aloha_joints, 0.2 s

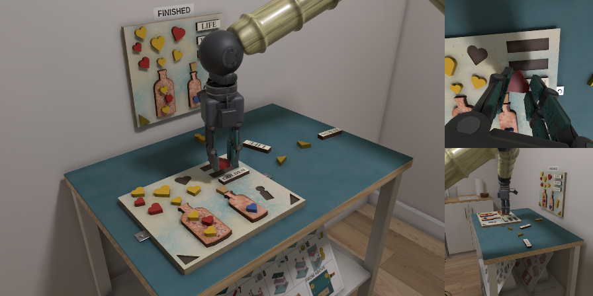R joints 125 17 61 104 -59 -67 -80, 664 81 69, 0 0 -100, -47 -88 0, 31. Torso joints 462. Base. Camera 157 582 477, 63 -62 -47, -71 -70 -2
[2.181, 0.290, 1.061, 1.811, -1.031, -1.178, -1.390, 0.28, 0.462, 0.000, 0.000, 0.000]

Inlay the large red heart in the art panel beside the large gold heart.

[2.116, 0.259, 1.119, 1.729, -1.064, -1.229, -1.704, 0.22, 0.462, 0.000, 0.000, 0.000]
